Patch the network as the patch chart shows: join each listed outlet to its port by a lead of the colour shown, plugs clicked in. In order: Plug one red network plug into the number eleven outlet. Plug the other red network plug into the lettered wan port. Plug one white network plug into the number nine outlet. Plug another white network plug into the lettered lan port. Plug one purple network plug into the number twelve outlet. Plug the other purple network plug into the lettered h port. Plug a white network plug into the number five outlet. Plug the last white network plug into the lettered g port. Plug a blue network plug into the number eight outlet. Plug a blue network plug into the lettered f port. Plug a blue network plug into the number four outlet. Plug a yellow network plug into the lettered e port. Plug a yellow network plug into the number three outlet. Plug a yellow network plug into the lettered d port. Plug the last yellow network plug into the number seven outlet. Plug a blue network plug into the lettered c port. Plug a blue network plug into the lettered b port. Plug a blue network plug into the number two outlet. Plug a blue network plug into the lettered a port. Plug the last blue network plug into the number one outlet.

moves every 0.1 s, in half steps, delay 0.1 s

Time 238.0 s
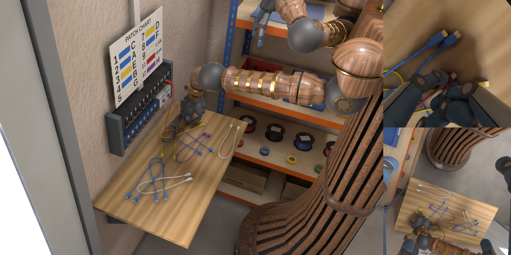C541 R595665586513597479429495430195t500390679i609500679m500609679r391500679e594620500 L511806613488598516539490592000t500479648i513502681m500524605r487501681e529674519

L504478500
L506480501500504498500
L514486503498510496500
L523494506495514492500
L529498507495516492500
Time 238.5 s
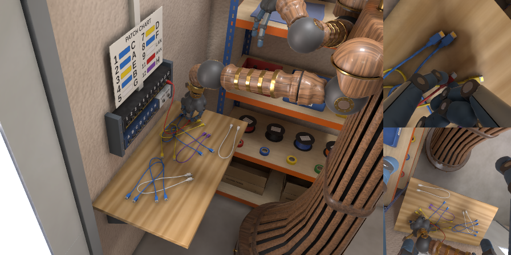C541 R595664586513597479429495430195t500390679i609500679m500609679r391500679e594620500 L513802613490598516542490590000t500479649i513502681m500524605r487502681e528671518

L531498507495516492500
L529496507495516490500
L529498507495518490500
L529500507495518490500
L529500507495516492500
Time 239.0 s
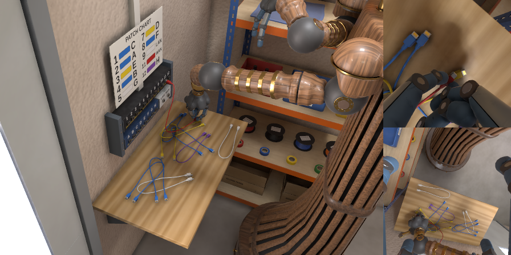C541 R595664586513597479429495430195t500390679i609500679m500609679r391500679e594620500 L521802615500599512555490583000t500479648i513502681m500524605r487502681e529674520

L525498506495514494500
L516498505497510494500
L510498501
L504498500500502500500
L502498500
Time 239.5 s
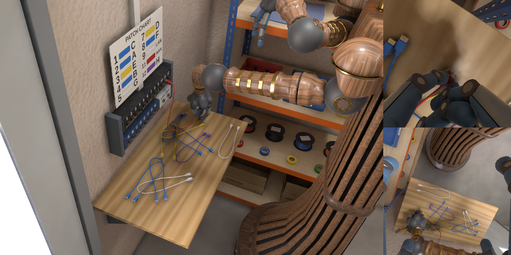C541 R595664586513597479429495430195t500390679i609500679m500609679r391500679e594620499 L526802616507599508563489577000t500479649i513502681m500524605r487502681e531677522

hold
hold
L498500500
L494500503
L492502503
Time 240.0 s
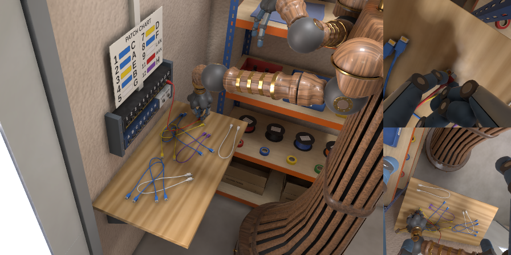C541 R595664586513597479429495430195t500390679i609500679m500609679r391500679e594620500 L525802617507599508564489576000t500479648i513502681m500524605r487502681e531677522

L494504503
hold
L502502500
hold
hold
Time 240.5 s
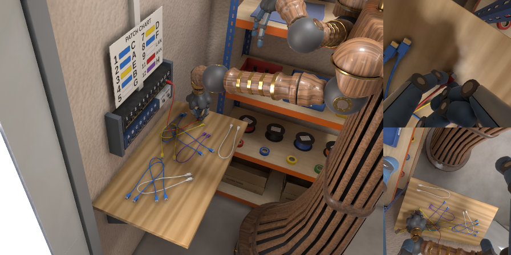C541 R595664586513597479429495430195t500390679i609500679m500609679r391500679e594620500 L524803617507599508564489576000t500479648i513502681m500524605r487502681e532678523

hold
Lt500495492i508497501r492498501
Li508495501r492496501
Li508494501r492495501
Li508498501r492498501
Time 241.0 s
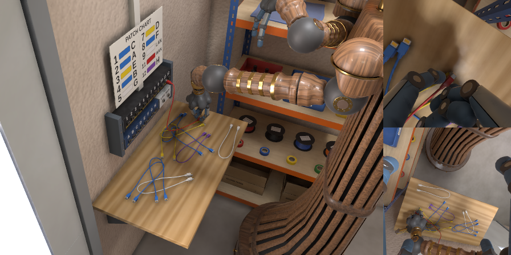C541 R595664586513597479429495430195t500390679i609500679m500609679r391500679e594620500 L524803617507599508564489576000t500479646i517499681m500524605r483500681e532679523

Li501502498r499501498
Lt500495495i497503497r503503497
Lt500495495
Lt500495496i497501499
Lt500495496i498501499r502500499
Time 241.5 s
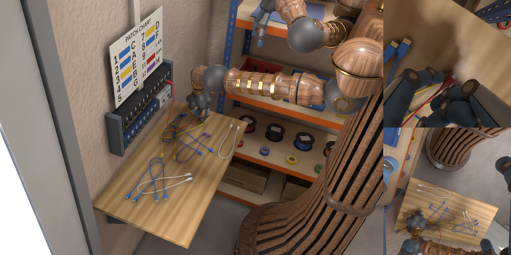C541 R595664586513597479429495430195t500390679i609500679m500609679r391500679e594620500 L524803617507599508564489576000t500479648i519499679m500525604r481500679e532679523

Lt500495495m500501507
Lt500494492
Lt500495492
Lt500495492
L502500498506500495500m500501506
L500500498511500491500
L500502496515500487500t500495494
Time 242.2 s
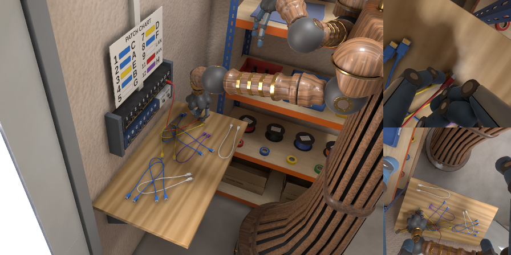C541 R595664586513597479429495430195t500390679i609500679m500609679r391500679e594620500 L524803617509599511563486576000t500479647i517500679m500525605r483500679e532679522

L499506492519500484500t500495495
L499506492522500482500t500495496
L499506494522502482500t500495495
L500506496524502482500t500495492
L499506494522500480500
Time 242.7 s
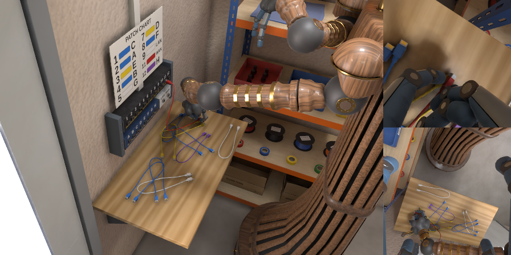C541 R595664586513597479429495430195t500390679i609500679m500609679r391500679e594620500 L524805617525593529560462570000t500479648i517500679m500524605r483500679e528688509

L497506494522500480500t500495492
L500506496522500482500
L500506496519500486500
L500502496513500491500t500495494
Lt500495495
